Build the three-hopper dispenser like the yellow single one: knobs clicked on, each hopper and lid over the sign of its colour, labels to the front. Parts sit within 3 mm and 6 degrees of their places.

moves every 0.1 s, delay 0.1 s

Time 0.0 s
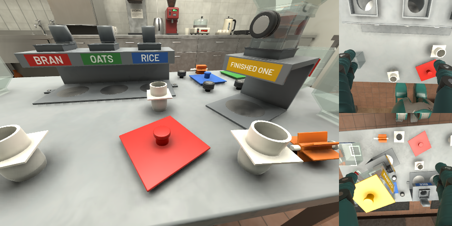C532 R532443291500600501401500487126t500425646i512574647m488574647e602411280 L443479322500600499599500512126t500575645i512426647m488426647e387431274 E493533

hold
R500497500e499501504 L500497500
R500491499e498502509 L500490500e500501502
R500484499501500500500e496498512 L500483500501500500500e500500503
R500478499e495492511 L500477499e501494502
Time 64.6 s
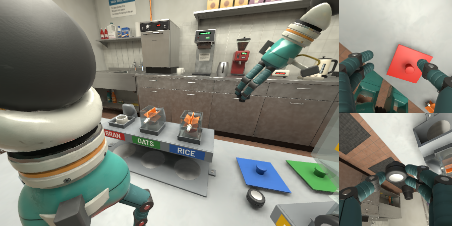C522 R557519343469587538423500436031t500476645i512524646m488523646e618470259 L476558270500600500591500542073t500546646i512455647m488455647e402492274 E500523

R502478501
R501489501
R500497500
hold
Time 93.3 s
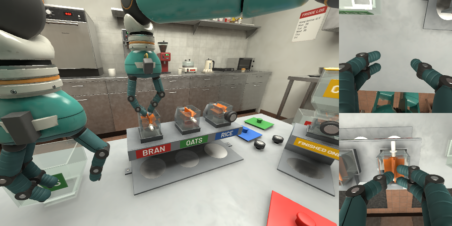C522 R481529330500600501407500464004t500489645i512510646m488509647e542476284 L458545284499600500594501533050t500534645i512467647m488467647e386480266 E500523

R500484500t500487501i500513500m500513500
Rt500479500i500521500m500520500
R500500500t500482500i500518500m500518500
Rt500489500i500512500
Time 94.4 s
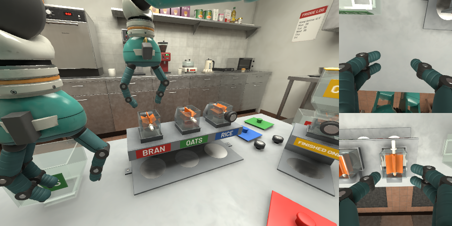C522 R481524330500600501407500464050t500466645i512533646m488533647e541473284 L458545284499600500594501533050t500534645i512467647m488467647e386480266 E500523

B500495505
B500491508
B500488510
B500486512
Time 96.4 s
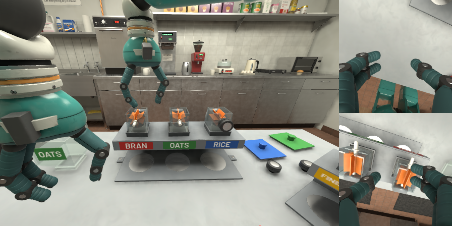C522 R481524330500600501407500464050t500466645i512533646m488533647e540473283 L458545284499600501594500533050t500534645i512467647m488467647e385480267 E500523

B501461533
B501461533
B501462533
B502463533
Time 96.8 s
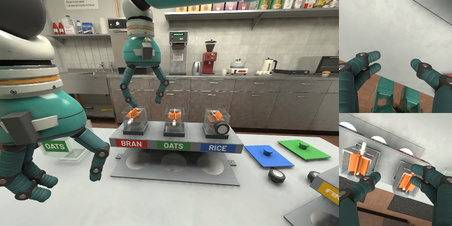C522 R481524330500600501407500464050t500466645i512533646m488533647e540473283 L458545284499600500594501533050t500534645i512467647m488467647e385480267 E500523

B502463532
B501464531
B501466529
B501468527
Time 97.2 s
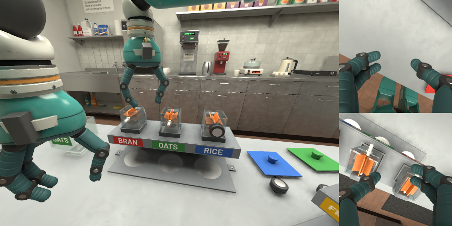C522 R481524330500600501407500464050t500466645i512533646m488533647e540472283 L458545284499600500594501533050t500534645i512467647m488467647e385480267 E500523

B501470526
B501471525
B501473524
B501475521
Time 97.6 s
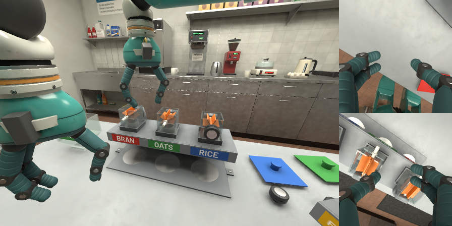C522 R481524330500600501407500464050t500466645i512533646m488533647e541473283 L458545284499600500594501533050t500534645i512467647m488467647e385480267 E500523

B500478519
B500480517
B500483515
B500486513
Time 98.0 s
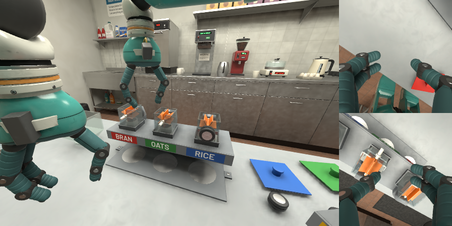C522 R481524330500600501407500464050t500466645i512533646m488533647e541473284 L458545284499600500594501533050t500534645i512467647m488467647e386480266 E500523

B500488510
B501491507
B501494505
hold
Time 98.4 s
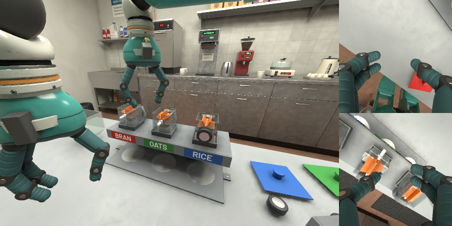C522 R481524330500600501407500464050t500466645i512533646m488533647e541473284 L458545284499600500594501533050t500534645i512467647m488467647e386480266 E500523

hold
hold
R512498495500494501500 L490499500
R527498490500487502500 L480499500
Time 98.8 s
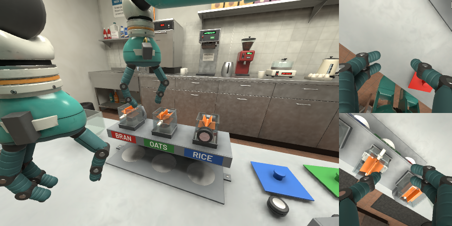C522 R482524329500600501407500463050t500466645i512533646m488533647e541473284 L457545284499600500594501533050t500534645i512467647m488467647e386480266 E500523

R540498485500481504500 L475500500
R547498481500476504500 L473500500
R552498480500474504500 L477500500
R554499480499472505500 L483500500
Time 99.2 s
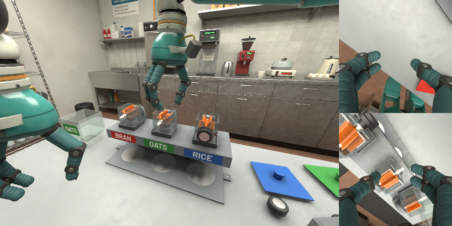C522 R500523322494600501423496436050t500466645i512533646m488533647e564475285 L446545284499600501594501533050t500534645i512467647m488467647e378477258 E500523

R555501480499472505500 L491500500
R555504480499472505500
R554509480499471505500
R552513481499471504500
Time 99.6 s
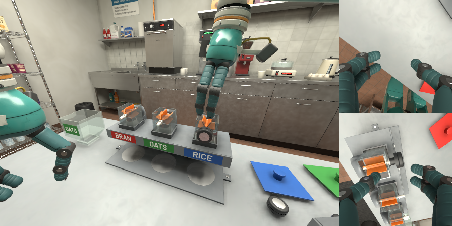C522 R524524314487599496457491410050t500466645i512533646m488533647e591479278 L443545284499600500594500533050t500534645i512467647m488467647e375476255 E500523

R551518482500470504500
R549523483500470505500
R548527484499470505500
R547528484499470505500
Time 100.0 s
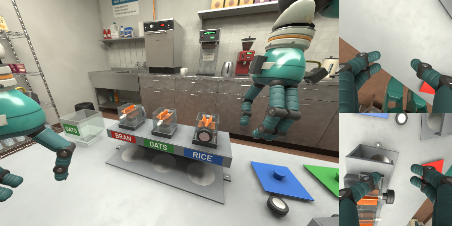C522 R546533306483598489501489401050t500466645i512533646m488533647e611482265 L443545284499600500594500533050t500534645i512467647m488467647e375476255 E500523

R546530484500469505500
R545531484500469505500
R545531483500469505500
R544532482500469505500
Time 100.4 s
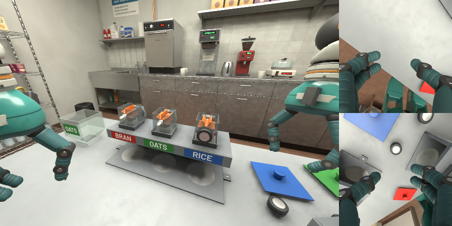C522 R566546298482596480546491412050t500466645i512533646m488533647e622486252 L443545284499600500594501533050t500534645i512467647m488467647e375476255 E500523

R541532481500468506500
R537532479500468505500
R529528481501472504500
R521524484501476504500
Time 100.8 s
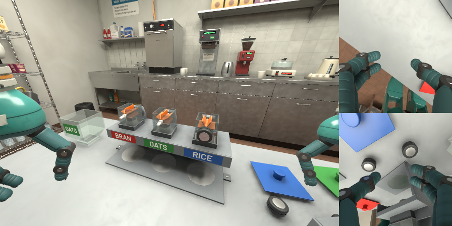C522 R583560289485595472582496442050t500466645i512533646m488533647e628488242 L443545284499600500594501533050t500534645i512467647m488467647e375476255 E500523

R514518488500481503500
R509514492500487502500
R504507496500493501500
hold
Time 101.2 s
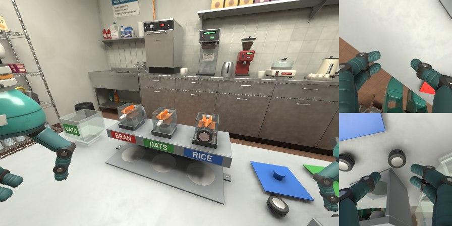C522 R589567285488595470593500464050t500466645i512533646m488533647e629490239 L443545284499600500594501533050t500534645i512467647m488467647e375476255 E500523

hold
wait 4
R500499500 L500499500
hold
hold
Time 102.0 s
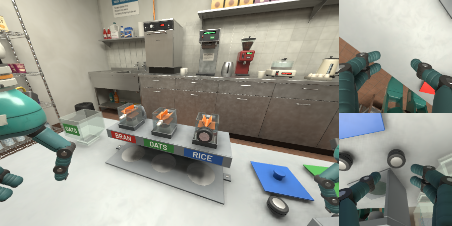C522 R589567285488595470594500465050t500466645i512533646m488533647e629490239 L443545284499600500594501533050t500534645i512467647m488467647e375476255 E500523

hold
R501509502
R501518503t500503500i500497500m500497500
R500521502i500498500m500498500
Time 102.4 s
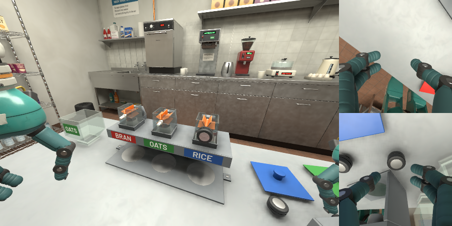C522 R589570285488595469594500465050t500466645i512533646m488533647e629491239 L443545284499600500594501533050t500534645i512467647m488467647e375476255 E500523

R500518501t500503500i500498500m500497500
R501513500t500510500i500490500m500490500
R501509500t500512500i500489500m500488500
Rt500507500i500489500m500489500
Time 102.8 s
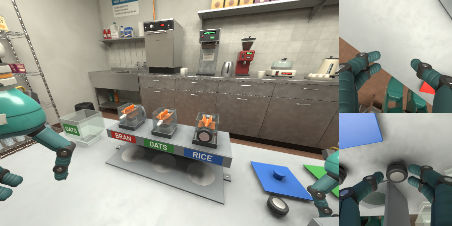C522 R589577286488595469594500465036t500474646i512527646m488526647e627495240 L443545284499600500594501533050t500534645i512467647m488467647e375476255 E500523

R499502499t500501499i500501500m500499499
Rt500505498i500499499m500497498
R499501499t500508497i500498499m500495498
R500496500i500496499
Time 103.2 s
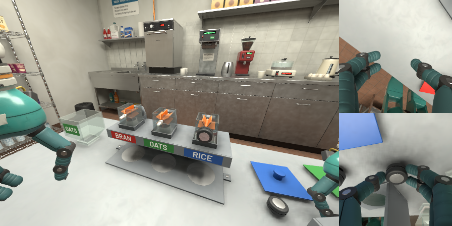C522 R589577286488595470594500465032t500476645i512524646m488525646e627495240 L443545284499600500594501533050t500534645i512467647m488467647e375476255 E500523

R500490500t500508498i500494499m500492498
R500481500500500501500
R499473500
R492463503504502500500
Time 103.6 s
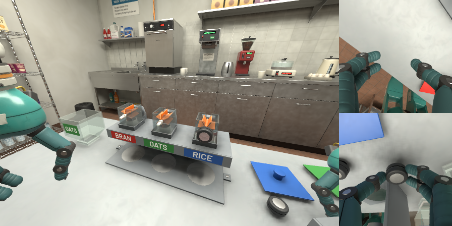C522 R589571285488594470594501465031t500476645i512524646m488525646e628493240 L443545284499600500594501533050t500534645i512467647m488467647e375476255 E500523

R482455506508504500500
R475451508510504501500
R470450509510504501500
R466450509510505501500
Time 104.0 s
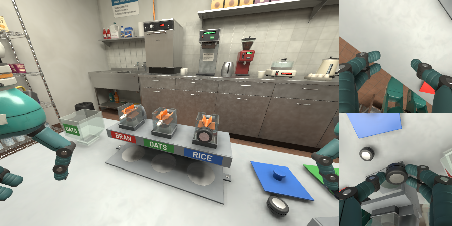C522 R581552289486597482592506461031t500476645i512524646m488525646e631484238 L443545284499600500594501533050t500534645i512467647m488467647e375476255 E500523

R464451509510505501500
R463453508510505501500
R461454506510505501500
R460455504510505501500
